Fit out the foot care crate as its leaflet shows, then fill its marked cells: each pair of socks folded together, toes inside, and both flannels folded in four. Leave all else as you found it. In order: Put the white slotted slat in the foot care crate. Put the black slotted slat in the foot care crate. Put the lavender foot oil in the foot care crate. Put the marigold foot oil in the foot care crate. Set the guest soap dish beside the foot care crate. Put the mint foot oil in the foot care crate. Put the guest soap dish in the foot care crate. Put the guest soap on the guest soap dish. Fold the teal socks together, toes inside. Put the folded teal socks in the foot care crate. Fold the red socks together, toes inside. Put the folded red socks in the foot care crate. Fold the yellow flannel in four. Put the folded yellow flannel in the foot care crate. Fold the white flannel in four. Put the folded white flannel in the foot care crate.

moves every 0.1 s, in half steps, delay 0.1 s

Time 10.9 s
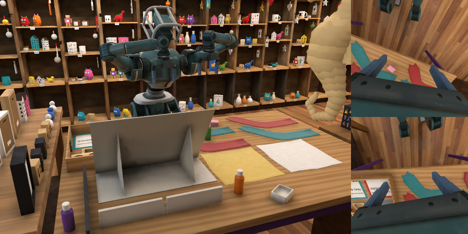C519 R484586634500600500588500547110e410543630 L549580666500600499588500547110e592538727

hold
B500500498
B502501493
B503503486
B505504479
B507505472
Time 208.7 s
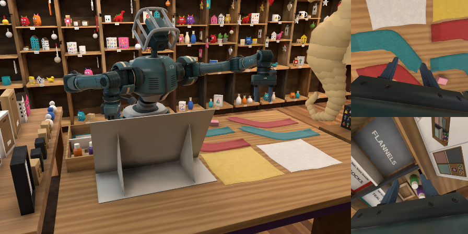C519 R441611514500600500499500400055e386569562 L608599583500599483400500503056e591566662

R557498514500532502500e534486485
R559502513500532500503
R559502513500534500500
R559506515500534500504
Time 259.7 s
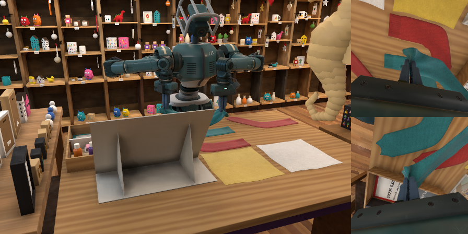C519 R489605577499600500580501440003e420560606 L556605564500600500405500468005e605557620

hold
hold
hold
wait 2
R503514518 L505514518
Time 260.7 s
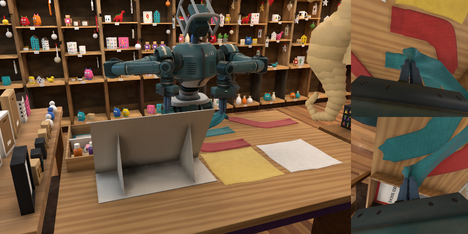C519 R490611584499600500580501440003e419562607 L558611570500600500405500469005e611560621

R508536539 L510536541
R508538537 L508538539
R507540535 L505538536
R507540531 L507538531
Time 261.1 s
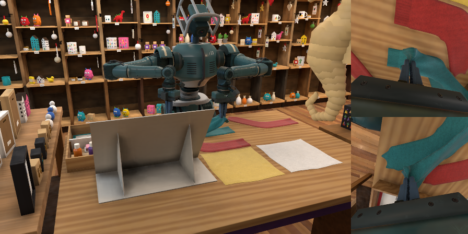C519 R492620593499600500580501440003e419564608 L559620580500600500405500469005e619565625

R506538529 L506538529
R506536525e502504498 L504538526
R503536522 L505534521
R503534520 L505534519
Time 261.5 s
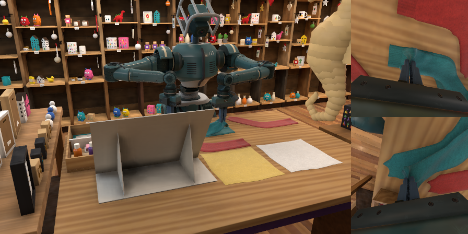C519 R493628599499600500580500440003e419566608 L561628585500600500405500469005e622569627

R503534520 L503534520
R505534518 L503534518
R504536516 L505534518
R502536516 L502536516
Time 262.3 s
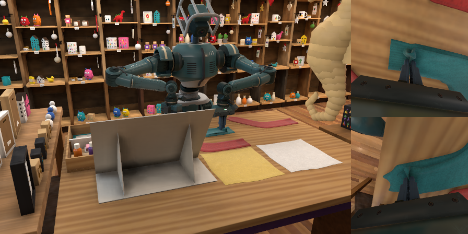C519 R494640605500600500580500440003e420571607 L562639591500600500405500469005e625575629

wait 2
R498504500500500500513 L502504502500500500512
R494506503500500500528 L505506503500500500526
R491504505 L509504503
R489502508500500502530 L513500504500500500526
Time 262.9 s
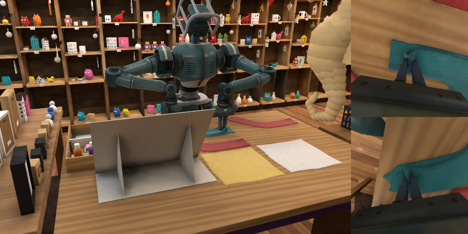C519 R494640605500600500580500440014e420571607 L562640591500600500405500469018e625575630

R489502508 L515500504
R489502508 L513500504
R489502510 L513500504
R489500510 L513500504
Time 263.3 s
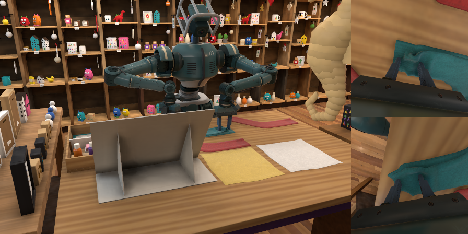C519 R491640607499600500580501440044e418571610 L565640592500600500405500469044e628575631

R493500507500500500500
hold
hold
hold
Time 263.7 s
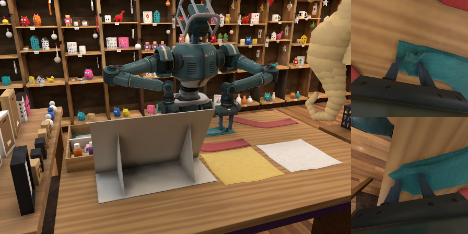C519 R490640608499600500580501440044e417570611 L566640593500600500405500469044e629575632

R500502500 L502502500
R500504500 L502504500
L500508500
R498504500 L500508500
L500508500
R500506500
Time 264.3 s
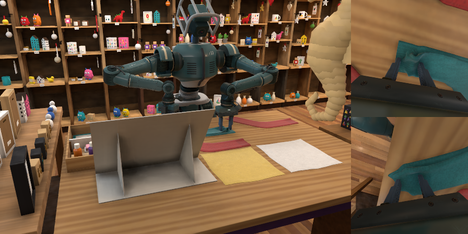C519 R490640608500600500580500440044e417570611 L566640593500600500405500469044e629575632

R502506498 L498508500
R505506495 L491508497
R511506490500500500490 L487508496502500500490
R512504488500500500490 L485508494502500500490
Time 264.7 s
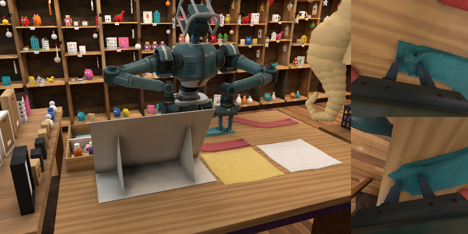C519 R491641607500600500580500440043e418571610 L565640592500600500405500469042e628576631

R512506488500500500490 L483508496500500500490
R512506488502500502490 L485506496500500500490
R511504490502500500490 L488508498500500500490
R507506495500500500490 L494508499502500500490
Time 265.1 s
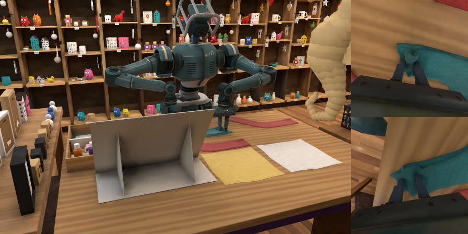C519 R494641605499600500580501440025e420571608 L563640591499600500405499469022e626576630

R502506498500500500490 L498506500502500500490
R500506500500500500490 L500506500502500500492
R498506500500500500493 L500508500500500500494
R498506500502500502495
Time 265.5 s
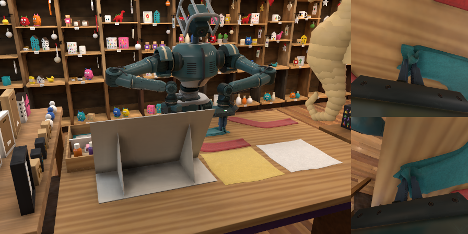C519 R494641605500600499580500440007e420572607 L562640591499600500405499469008e625576630

hold
hold
R498506500500500500500
L502506500
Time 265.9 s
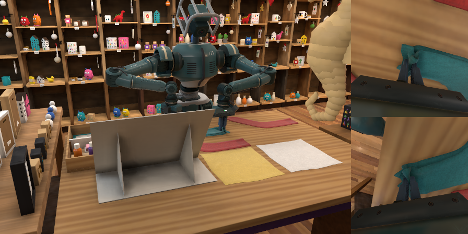C519 R494641605500600500580500440006e420572607 L562640591499600500405499469008e625576630

hold
hold
hold
L500508500
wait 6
L502506502
hold
L500508500
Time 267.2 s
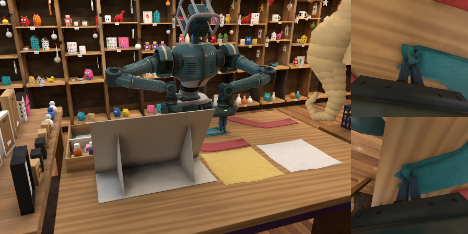C519 R494641605500600500580500440006e420572607 L562640591499600500405499469008e626576630

hold
hold
hold
R500508500
hold
R498506500
hold
hold
L500506500
hold
hold
L500508500
hold
hold
hold
hold
hold
L500506500
hold
L500508500
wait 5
L500506500
hold
hold
L500508500
hold
hold
R506486497
R513466494500496502500
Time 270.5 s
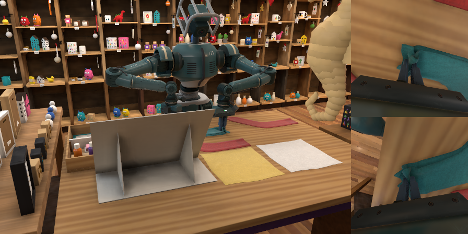C519 R494640605500600500580500440006e420571607 L562640591499600500405499469008e625576630

R521458491500494500500
R525460488500492500500
R528466486500492500500
R532470483502490500500
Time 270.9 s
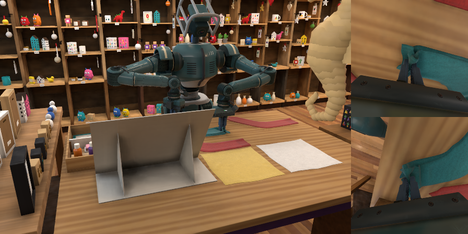C519 R499631602499600500583501444006e425570602 L562640591499600500405499469008e625576630

R536474483502488500500
R537478480500488500500
R541484480500488500500
R541490480500488500500
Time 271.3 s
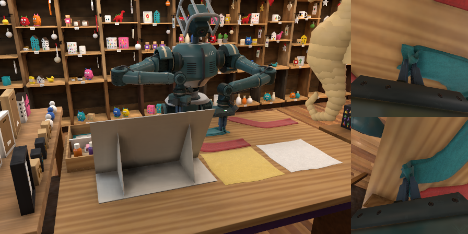C519 R506627599499600500587501450006e430569598 L562640591499600500405499469008e625576630

R541496480500486500500
R541500480500486498500
R539504480500488498500
R537510480500488500500
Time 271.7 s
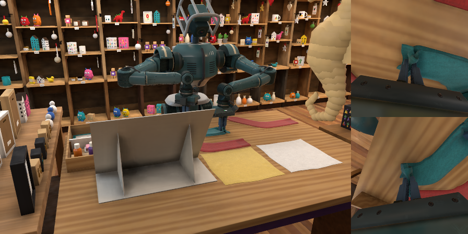C519 R516626594500600500592500460006e441570591 L562640591499600500405499469008e625576630

R536516483500488500500
R534522483500490500500
R530526485500492500500
R525530488500492500500e523506491
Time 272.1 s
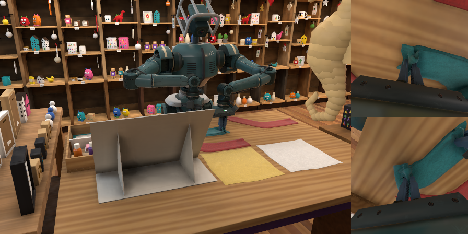C519 R522630591499600500594501466006e446571588 L562640591499600500405499469008e625576630

R521536489500492500500
R517536489
R509526495500498498500
hold
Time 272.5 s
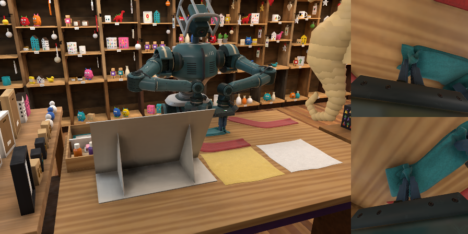C519 R526637589499600500595501470006e452574587 L562640591499600500405499469008e625576630

R500502500500498500500
hold
hold
hold
R500500500500500500516
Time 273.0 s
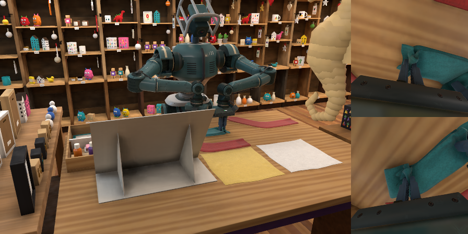C519 R526637589499600500596501471006e452574587 L562640591499600500405499469008e625576630

hold
R500500498
hold
R500500498500500500509
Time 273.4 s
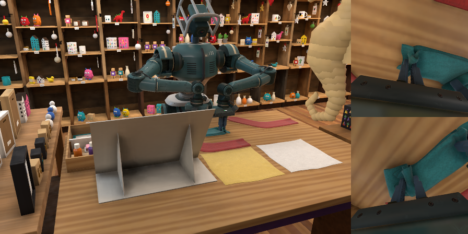C519 R526637589499600500596501471022e452574587 L562640591499600500405499469008e625576630

R500500500
R500498500
R500492500
R500486500500500500504
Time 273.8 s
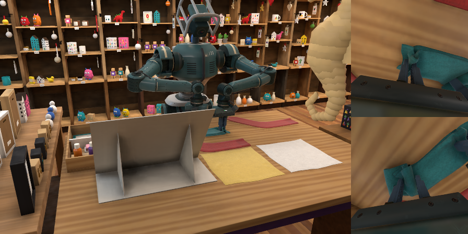C519 R526636589499600500596501471031e452574587 L562640591499600500405499469008e625576630

R498474500
R496460501500500500503
R494454499
R490456499500502500506
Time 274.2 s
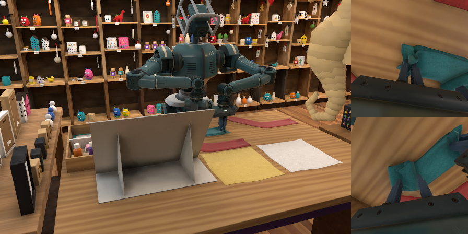C519 R525630589499600500596500471038e451572586 L562640591499600500405499469008e625576630

R482462499500510500500
R471472498500520500507
R461482498500528500500
R453488499502532500508
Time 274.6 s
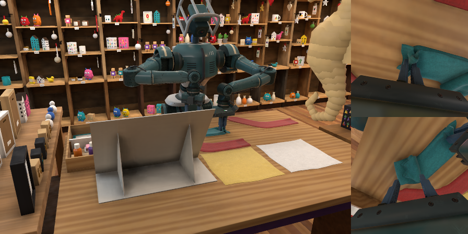C519 R520622589500600500591500459051e444568589 L562640591499600500405499469008e625576630

R449490497502534500500
R449490496500534500507
R449490496500534502500
R449490497500534502507
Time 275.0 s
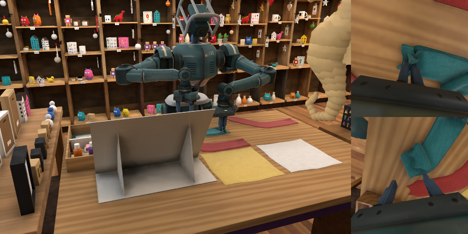C519 R509620588500600500578500437066e434566594 L562640591499600500405499469008e625576630

R449492497500534500500
R449492497500534500508
R449492496500534500500
R451490495500532500507
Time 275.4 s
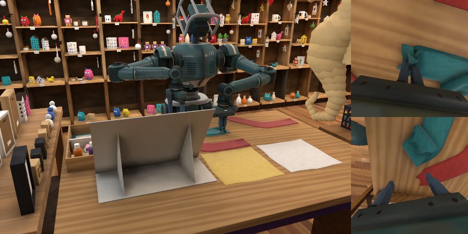C519 R499618588500600500562500422081e427565600 L562640591499600500405499469008e625576630

R449490497500532500500
R449490497500534500508
R449490497500534500500
R449490496500534500507
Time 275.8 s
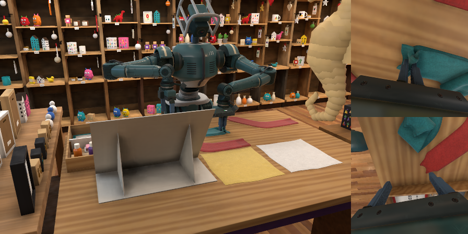C519 R487616587500600500538500408096e416563611 L562640591499600500405499469008e625576630

R449490496500534502500
R449492497500534502507
R449490497500534500500
R451490497500532500500
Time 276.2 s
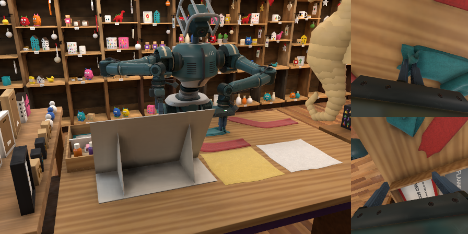C519 R476614587500600500514500401110e409562621 L562640591499600500405499469008e625576630

R469494497500520500500
R488500498500508500500
hold
hold
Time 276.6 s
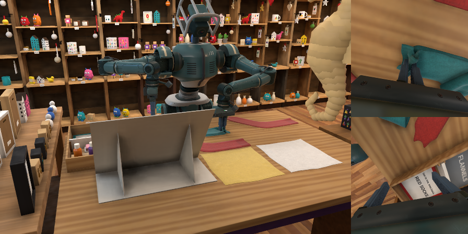C519 R472613586500600500505500400110e407561625 L562640591499600500405499469008e625576630

R502500500
hold
R500500498 L498498500502502498500
R495500491500502500500 L490476501500504498500
R492500487500506500500 L480458501500508500500
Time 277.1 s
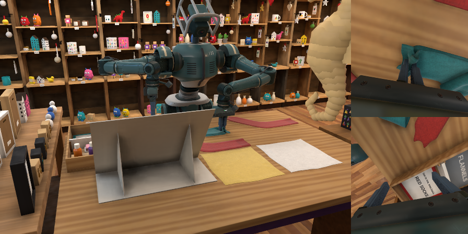C519 R472613586500600500505500400110e407561625 L562640591500600501405500469008e625576630

R490500487500506500500 L474452500500510500500
R490500485500506500500 L470458500500512500500
R492500485500506500500 L464462499500514500500
R492500485500506500500 L460466500500516500500
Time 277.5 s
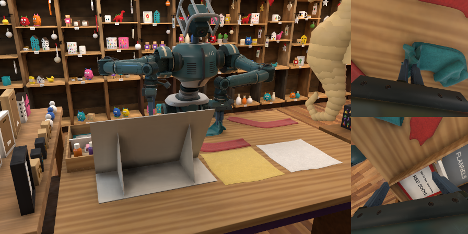C519 R470613583500600500500500400110e407561625 L556630591500600500403500477008e621571626

R492502485500506500500 L456470501500518500500
R490502487500504500500 L454474501500520500500
R492500487500504500500 L450476501500520500500
R490500485500506500500 L448480502500520500500
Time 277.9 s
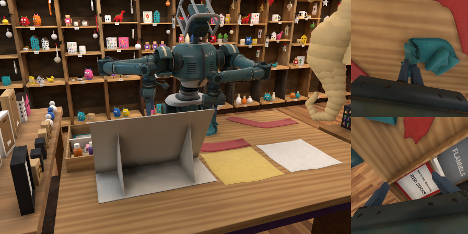C519 R468613580500600500496500400110e408561624 L546624591500600500401500490008e613568622

R492500485500506500500 L448486502500520500500
R492500485500506500500 L447492500500520500500
R492500487500506500500 L447498500500520500500
R490500487500506500500 L448502502498520500500
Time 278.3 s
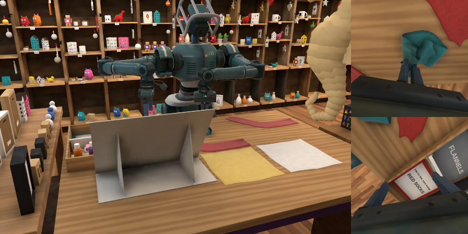C519 R467613577500600500492500400110e408562624 L535621592500600501400500504008e602566619

R490500485500506500500 L450508501498520500500
R492500485500506500500 L454514501500518500500
R492500485 L458518500500518500500
R492500487500504500500 L462522500500516500500
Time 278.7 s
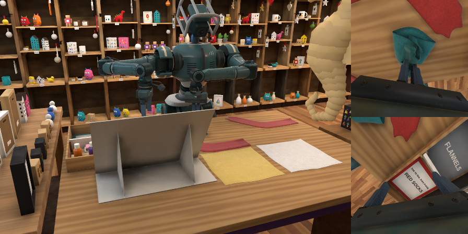C519 R465613574500600500488501401110e408562623 L525624592501600500402501518008e593567618

R490500487500506500500 L466526501498514502500
R490500485500506500500 L470532500498512502500
R492500485498506500500 L476538500500508500500
R494500489 L482534501500506500500
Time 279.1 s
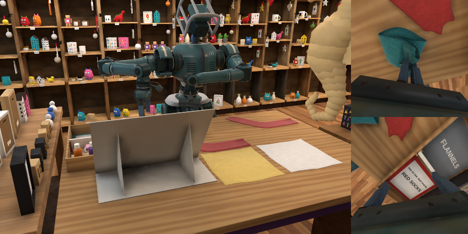C519 R462613571500600500484501401110e408562623 L518629592500600500404500528008e587571618

R497500494500502500500 L492518501
hold
hold
hold
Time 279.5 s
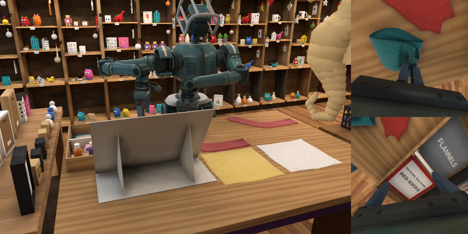C519 R462613570500600500483500402110e408562623 L516633592501600500404501529008e585572618

L500500500500500500512
hold
hold
hold
L498500500500500500510
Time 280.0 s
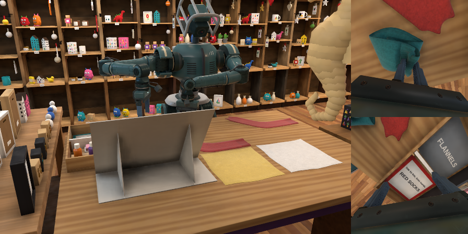C519 R462613570500600500483500402110e408562623 L516633592501600500404501529020e586572618

L496502501
L490502503500500500505
L482502505
L477502507
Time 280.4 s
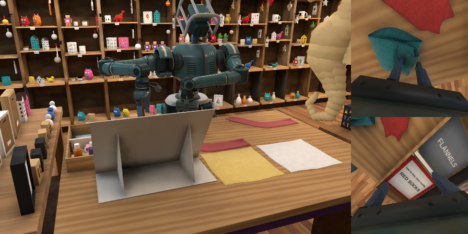C519 R462613570500600500483500402110e408562623 L515633592501600500404501529034e584572618

L475502508
L475500508
L473494508
L477482507
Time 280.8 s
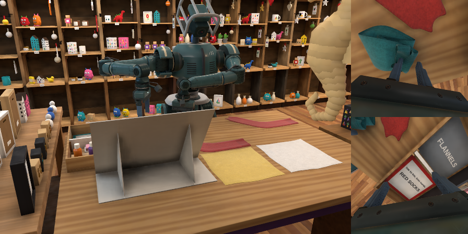C519 R462613570500600500483500402110e408562623 L510633594501600500404501529034e579572618

L486464504
L500452502
L510450502
L529458504500498500500
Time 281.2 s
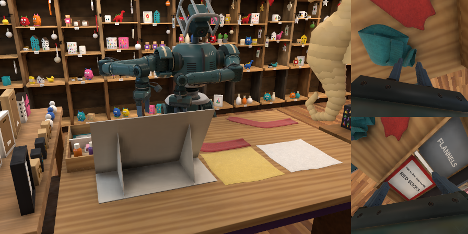C519 R462613570500600500483500402110e408562623 L508625595500600500404500529034e579568618

L553470504500492500500
L576480505500488500503
L590486507502488500500
L598490510502488500504
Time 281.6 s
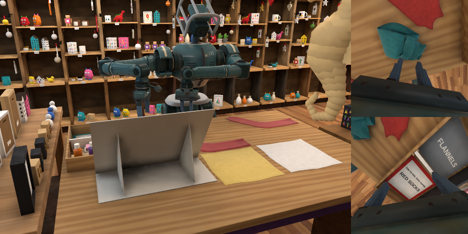C519 R462613570500600500483500402110e408562623 L520619596500600499403500523037e594565618

L600492509502486500500
L600492509500486500500
L600492509500486500500
L600492509502486498503
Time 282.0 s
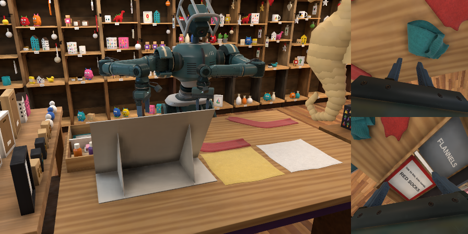C519 R462613570501600500483500402110e408562623 L541617598500600499401500514038e614564623

L600492507502486498500
L600492507502488500500
L600492509500488500500
L600492509500486500503
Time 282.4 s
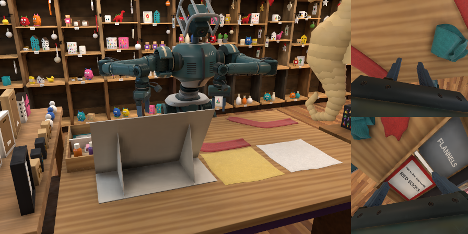C519 R462613570501600500483500402110e408562623 L562616600500600500400500504041e632564633

L598494510500486500500
L599496514502488500500
L598500518502488498500
L598502520500488498500
